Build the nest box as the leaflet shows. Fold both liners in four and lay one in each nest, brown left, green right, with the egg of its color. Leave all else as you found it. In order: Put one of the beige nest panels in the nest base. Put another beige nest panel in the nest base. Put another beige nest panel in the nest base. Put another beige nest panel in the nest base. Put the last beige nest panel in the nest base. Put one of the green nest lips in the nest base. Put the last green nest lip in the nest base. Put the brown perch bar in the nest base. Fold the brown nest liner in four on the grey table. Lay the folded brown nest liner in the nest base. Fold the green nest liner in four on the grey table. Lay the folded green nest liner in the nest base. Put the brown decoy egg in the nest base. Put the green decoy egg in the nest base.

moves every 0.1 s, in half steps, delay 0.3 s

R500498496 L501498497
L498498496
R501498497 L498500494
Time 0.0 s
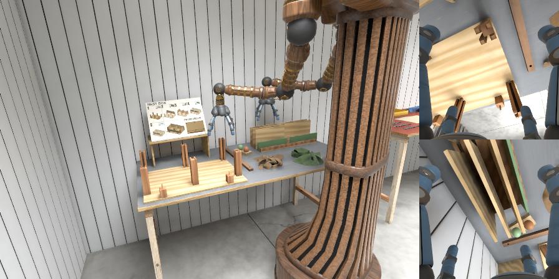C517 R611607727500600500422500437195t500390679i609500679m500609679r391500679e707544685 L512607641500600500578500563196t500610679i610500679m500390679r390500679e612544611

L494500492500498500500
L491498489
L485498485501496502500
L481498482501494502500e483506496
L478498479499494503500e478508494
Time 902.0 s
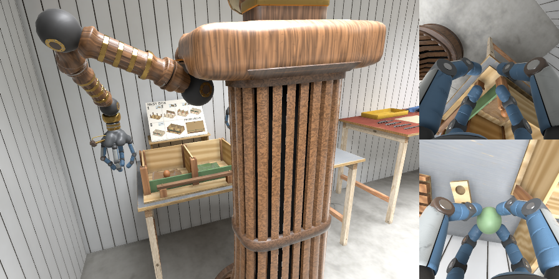C517 R538612668500600500403500526040t500470678i530500678m500529679r470500678e629522620 L386606504500600500402500479044t500532679i531500679m500468679r469500679e399471423

R502500499
hold
hold
R488492477500502500500
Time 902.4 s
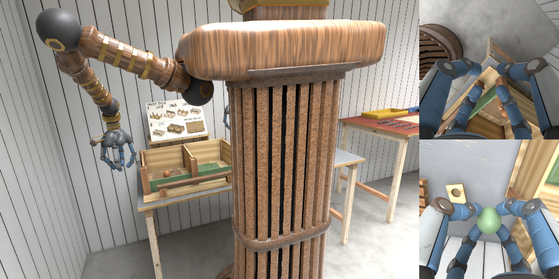C517 R536610665500600500404500527040t500470678i530500678m500529679r470500678e629521620 L386605504500600500402500479044t500532679i531500679m500468679r469500679e399471423

R472488455502506499500
R463490448502506499500e478492505
R459494450500506500500e471492508
R459498450498506501500
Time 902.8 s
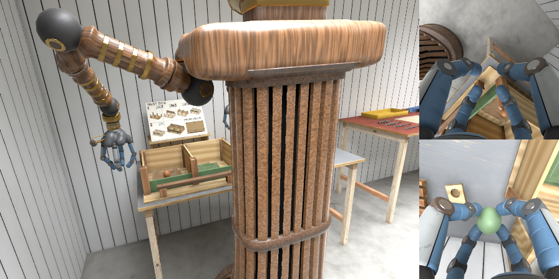C517 R533609661499600500404500528040t500470678i530500678m500529679r470500678e628521620 L386605504500600500402500479044t500532679i531500679m500468679r469500679e399471423

R459500450498506501500
R459498450500506500500
R457500451500506500500e464498507
R457500449500504500500
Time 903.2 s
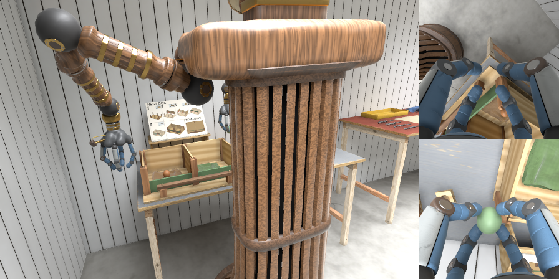C517 R525608652500600500405500532040t500470678i530500678m500529679r470500678e624520621 L386606504500600500402500479044t500532679i531500679m500468679r469500679e399471423

R457498449500504500500t500503499i493502497m499492496r507501497
R457500449498506501500
R457500451498506501500
R457500451500506500500e456500503
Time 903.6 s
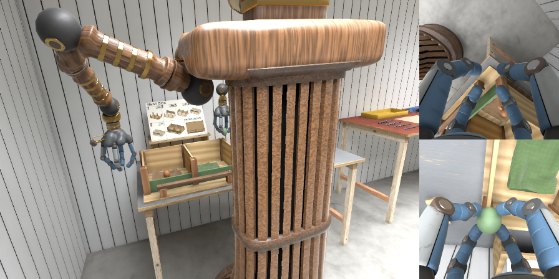C517 R515609641500600500407500536040t500470678i530500678m500529679r470500678e617520622 L386605504500600500402500479044t500532679i531500679m500468679r469500679e399471423

R457500449501506502500e451496503
R458500448501506502500
R459500450498506501500
R460500452498506501500
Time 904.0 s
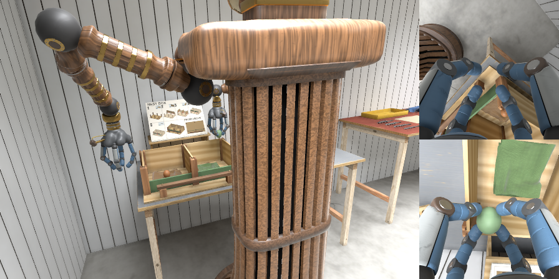C517 R505609630500600500408500540040t500470678i530500678m500529678r470500678e608521623 L386605504500600500402500479044t500532679i531500679m500468679r469500679e399470423

R463506455500504500500
R468512461501504502500
R474518470e464508498
R484526477500502500500e471512497
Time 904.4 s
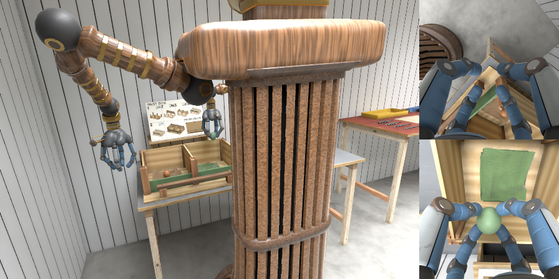C517 R495609619500600500411500545040t500470678i530500678m500529678r470500678e599522623 L386605504500600500402500479044t500532679i531500679m500468679r469500679e399470423

R490532482e477524497
R495538487e486526497
R496542491i493500498m500493498r507502497e486522497
R497540493e488528497
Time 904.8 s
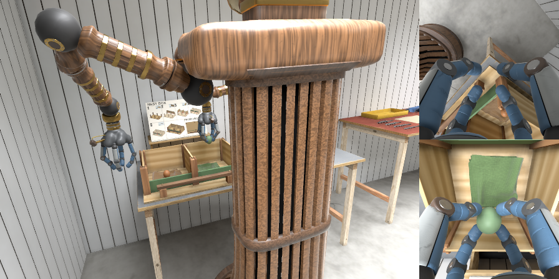C517 R489614613500600500412500547040t500470678i530500678m500529678r470500678e591524623 L386605504500600500402500479044t500532679i531500679m500468679r469500679e399470423

R497540493e488526497
R499542492
R499538492
R500532494
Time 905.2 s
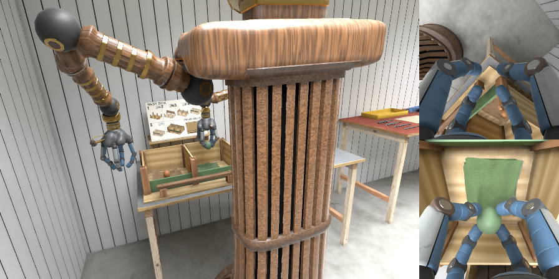C517 R487623611500600500412500547040t500470678i530500679m500530679r470500678e589529622 L386605504500600500402500479044t500532679i531500679m500468679r469500679e399470423

R500530494
R500522494
R500512496
R501506497
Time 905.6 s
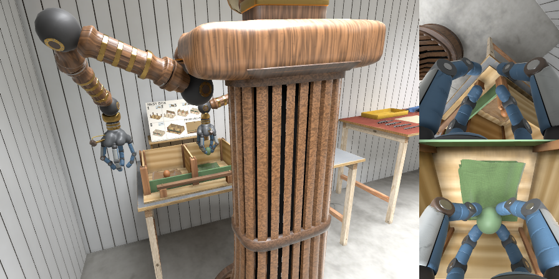C517 R487632609500600500412500547040t500470678i530500679m500530679r470501678e587536621 L386605504500600500402500479044t500532679i531500679m500468679r469500679e399470423

hold
Ri493502497m499492497r507501497
hold
hold
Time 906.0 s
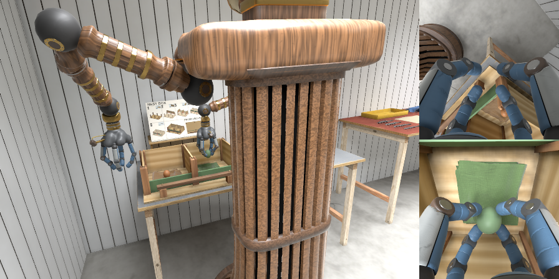C517 R486635608500600500412500547040t500470678i530500679m500530679r470501678e586537621 L386605504500600500402500479044t500532679i531500679m500468679r469500679e399470423

R502500499
R502504499
R502512499
R503520501e492508497
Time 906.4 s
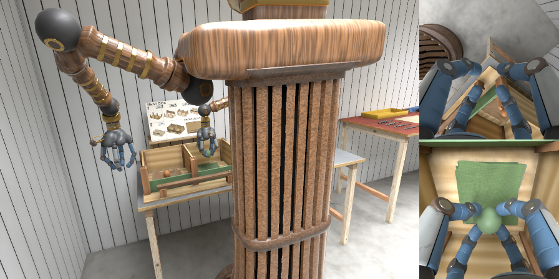C517 R486636608500600500412500547040t500470678i530500679m500530679r470500678e586537621 L386605504500600500402500479044t500532679i531500679m500468679r469500679e399470423

R503526501e492510497
R503530501
R503534501
R501534502
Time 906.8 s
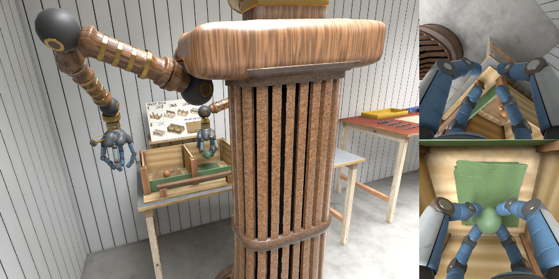C517 R486638609500600500412500547040t500470678i530500679m500530679r470500678e586539621 L386605504500600500402500479044t500532679i531500679m500468679r469500679e399470423

R503534501
R502530499
R502526499e491514495
R502522499e490510496
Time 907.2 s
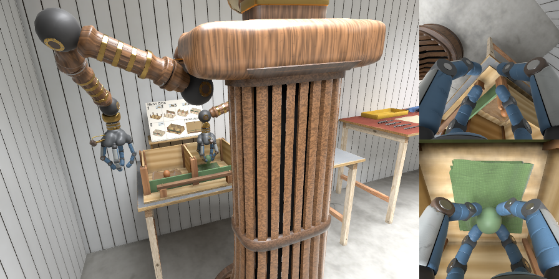C517 R486646609500600500412500547040t500470678i530500679m500530679r470500678e585543620 L386605504500600500402500479044t500532679i531500679m500468679r469500679e399470423

R502518499i493500496m500492496e492508497
R502516499
R504514498
R504514498
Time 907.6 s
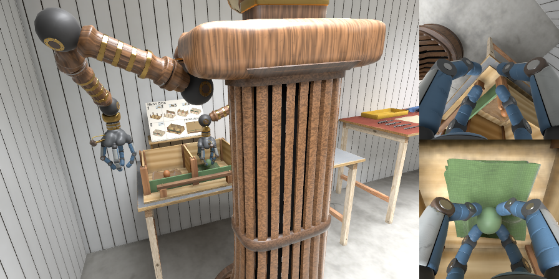C517 R486652610500600500412500547040t500470678i530500679m500530679r470500678e584546619 L386605504500600500402500479044t500532679i531500679m500468679r469500679e399470423

R502512499
R502508499
R502504499
hold
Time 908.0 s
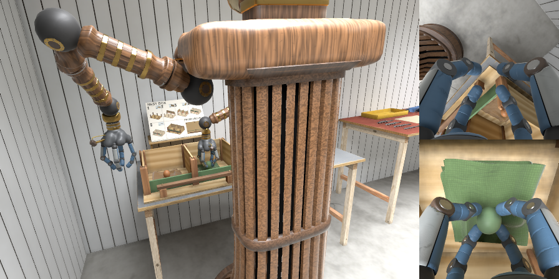C517 R486656610500600500412500547039t500470678i529499678m500529679r470500678e583548618 L386605504500600500402500479044t500532679i531500679m500468679r469500679e399470423

hold
hold
hold
hold
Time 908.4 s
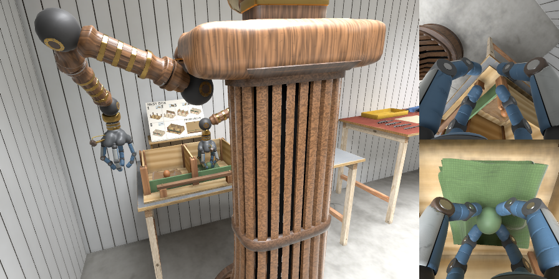C517 R486658610500600500412500547039t500470678i529499678m500529679r470500678e583549618 L386605504500600500402500479044t500532679i531500679m500468679r469500679e399470423

R502500499
R504502498
R504504498
hold
R501502497i493502498m500493497
R501502497
R502502499
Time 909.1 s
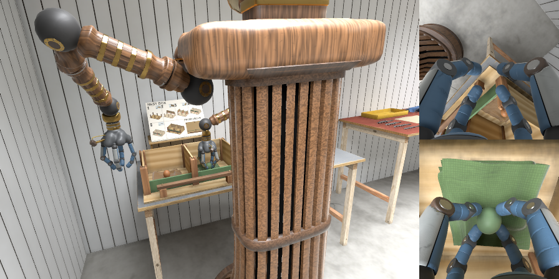C517 R486659610500600500412500547039t500470678i529499678m500529679r470500678e583550618 L386605504500600500402500479044t500532679i531500679m500468679r469500679e399470423

R502502499
R504502498
R504502498
R504502498500502500500
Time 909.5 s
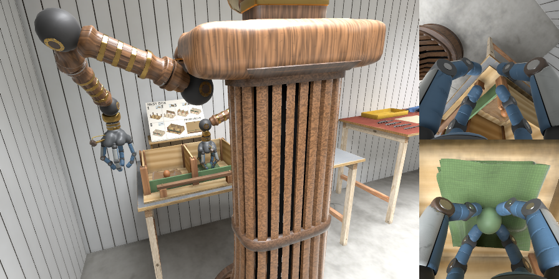C517 R486659610500600500412500547040t500470678i530500679m500529679r470500678e583550618 L386605504500600500402500479044t500532679i531500679m500468679r469500679e399470423

R502504499
hold
R501502497
R501498497
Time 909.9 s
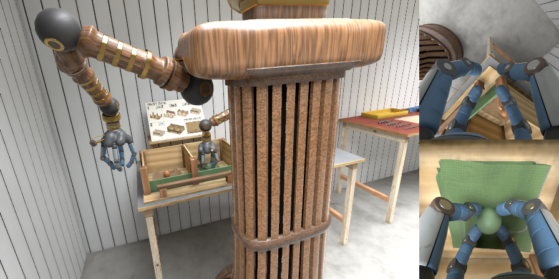C517 R486660609500600500412500548040t500470678i530500679m500529679r470500678e583551617 L386605504500600500402500479044t500532679i531500679m500468679r469500679e399470423

hold
hold
hold
hold
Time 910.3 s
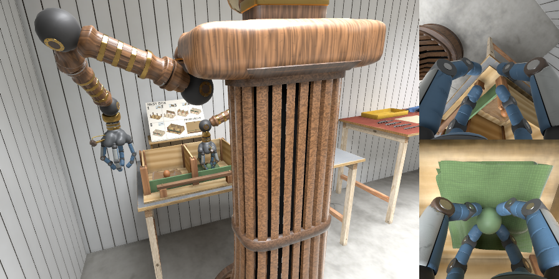C517 R486660609500600500412500548040t500470678i530500679m500529679r470500678e583551617 L386605504500600500402500479044t500532679i531500679m500468679r469500679e399470423

hold
Rt500502500i496500499m500496499r504500499
Rt500500499i499500500m500499500r501500500
Rt500499500i501500500m500501500r499500500
Rt500498500i502500500m500502500r498500500
Rt500498500
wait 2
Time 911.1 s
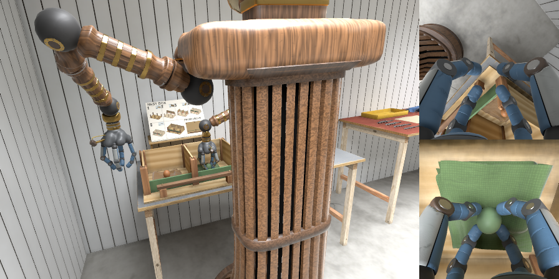C517 R486660609500600500412500548042t500469678i531500679m500530679r469500679e583551617 L386605504500600500402500479044t500532679i531500679m500468679r469500679e399470423

Ri501500500m500501500
Rt500499500i503500500m500503500r498500500
hold
Rt500499500
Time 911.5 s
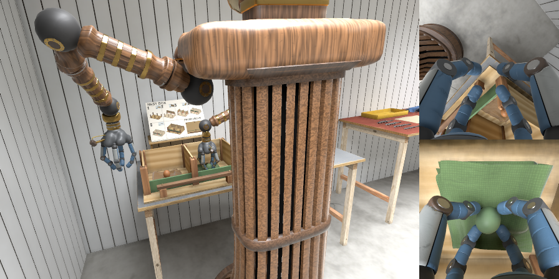C517 R486660609500600500412500548045t500467679i532500679m500532679r468500679e583551617 L386605504500600500402500479044t500532679i531500679m500468679r469500679e399470423

Rt500499500r498500500
Rt500498500i502500500m500502500r497500500
Rt500498500m500502500
hold
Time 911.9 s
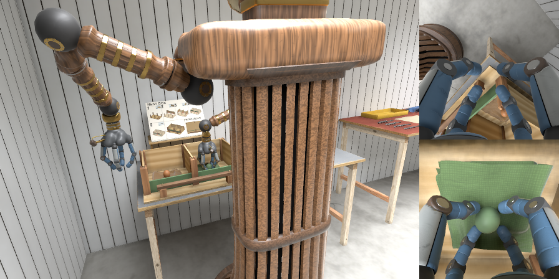C517 R486660609500600500412500548049t500466679i535500679m500534679r466500679e583551617 L386605504500600500402500479044t500532679i531500679m500468679r469500679e399470423

hold
Rt500498500i502500500m500502500r498500500
hold
Rt500497500i503500500m500503500r497500500
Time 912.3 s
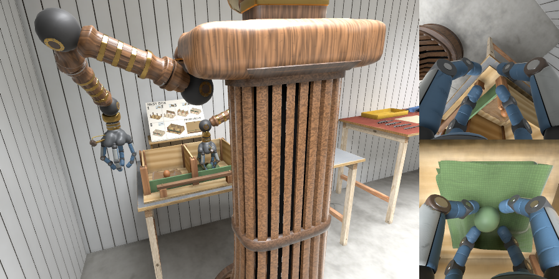C517 R486660609500600500412500548053t500464679i536500679m500536679r464500679e583551617 L386605504500600500402500479044t500532679i531500679m500468679r469500679e399470423

hold
Rt500497500i503500500m500503500r497500500
hold
hold
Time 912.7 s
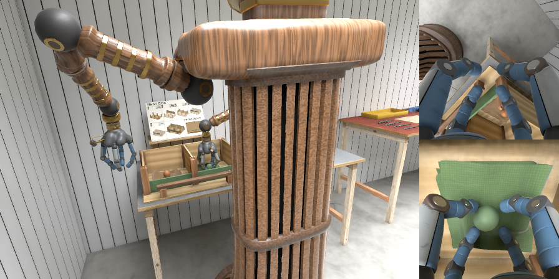C517 R486660609500600500412500548057t500461679i538500679m500538679r462500679e583551617 L386605504500600500402500479044t500532679i531500679m500468679r469500679e399470423

hold
hold
hold
hold
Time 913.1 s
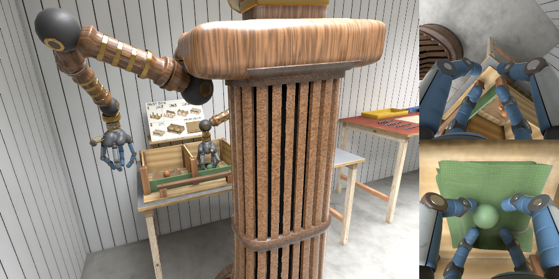C517 R486660609500600500412500548062t500459679i541500679m500541679r459500679e583551617 L386605504500600500402500479044t500532679i531500679m500468679r469500679e399470423

hold
Rt500499500i502500500m500502500r498500500
hold
Rt500498500i503500500m500503500r497500500
Rt500498500
hold
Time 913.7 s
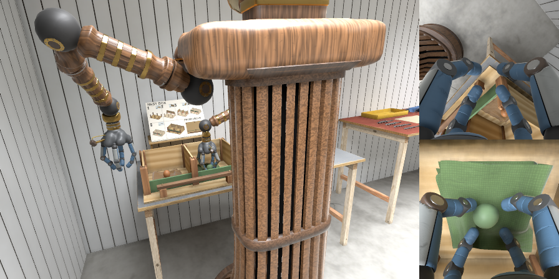C517 R486660609500600500412500548064t500458679i542500679m500542679r458500679e583551617 L386605504500600500402500479044t500532679i531500679m500468679r469500679e399470423

hold
Rt500498500i502500500m500502500r498500500
hold
Rt500497500i503500500m500503500r497500500
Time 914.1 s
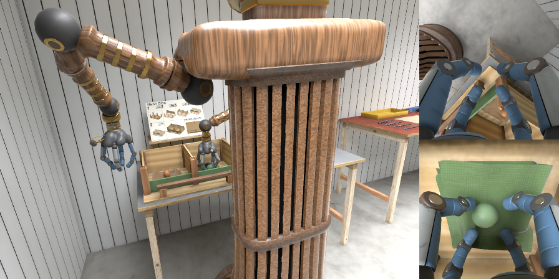C517 R486660609500600500412500548068t500456679i544500679m500544679r456500679e583551617 L386605504500600500402500479044t500532679i531500679m500468679r469500679e399470423

Rr498500500
Rt500497500i503500500m500503500r497500500
Rr498500500
Rt500498500i503500500m500503500r497500500
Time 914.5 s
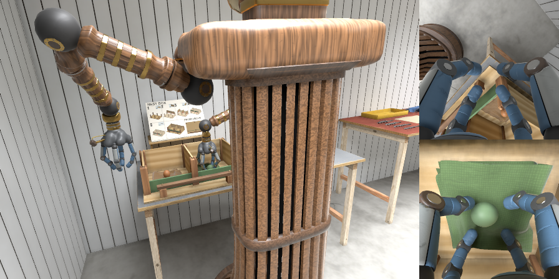C517 R486660609500600500412500548072t500454679i546500679m500546679r454500679e583551617 L386605504500600500402500479044t500532679i531500679m500468679r469500679e399470423

hold
Rt500497500i503500500m500503500r497500500
Rt500498500
hold
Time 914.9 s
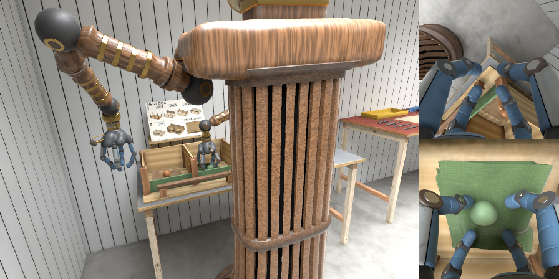C517 R486660609500600500412500548078t500451679i549500679m500549679r451500679e583551617 L386605504500600500402500479044t500532679i531500679m500468679r469500679e399470423

hold
Rt500498500i501500500m500502500r499500500
hold
Rt500497500i503500500m500503500r497500500
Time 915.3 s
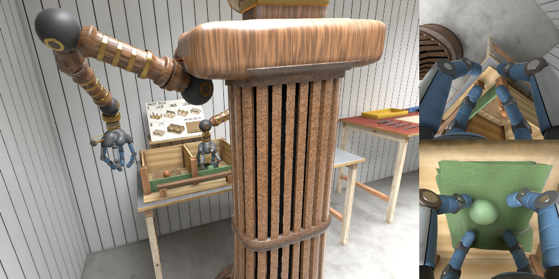C517 R486660609500600500412500548083t500448679i552500679m500552679r448500679e583551617 L386605504500600500402500479044t500532679i531500679m500468679r469500679e399470423

hold
hold
hold
Rt500499500i502500500m500501500r498500500
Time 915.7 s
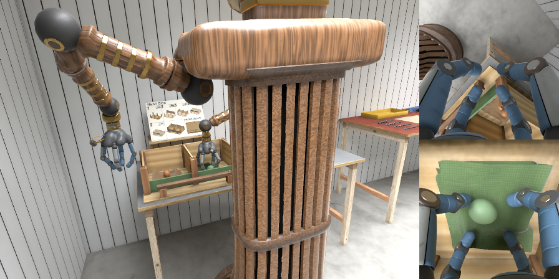C517 R486660609500600500412500548087t500446679i553500679m500554679r447500679e583551617 L386605504500600500402500479044t500532679i531500679m500468679r469500679e399470423

hold
Rt500497500i502500499m500503499r497500499
Rt500498500
Rr499500500
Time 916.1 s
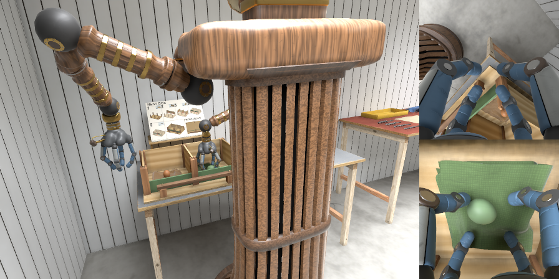C517 R486660609500600500412500548090t500445679i555500679m500555679r445500679e583551617 L386605504500600500402500479044t500532679i531500679m500468679r469500679e399470423

Ri501500500m500501500
Rt500498500i502500500m500502500r498500500
hold
Rt500497500i503500500m500503500r497500500
